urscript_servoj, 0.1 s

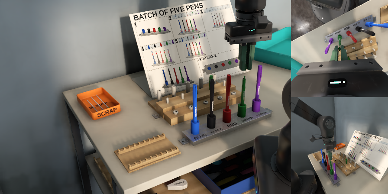R joints 49 9 117 0 54 -159, 195 -254 177, 0 0 -100, 94 34 0, 7. Torso joints 441. Camera 257 629 550, 22 -85 -47, -97 -21 -7
servoj([0.8515, 0.1620, 2.0435, 0.0003, 0.9366, -2.7725])
rq_move(238)
set_torso([0.441])

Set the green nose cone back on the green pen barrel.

servoj([0.8530, 0.1852, 2.0582, 0.0001, 0.8980, -2.7735])
rq_move(240)
